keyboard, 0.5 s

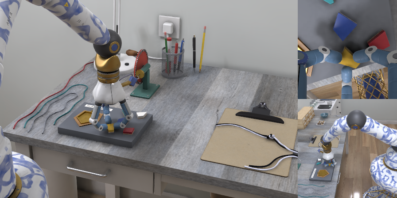R -104 699 1217, 0 100 0, 27 0 -96, 21, tips 0 -18 132, 16 9 133, -16 8 133. Base. Camera 1483, 0 45 89, 100 -1 0

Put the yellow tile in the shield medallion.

> a5 r14 w5 q13 x15
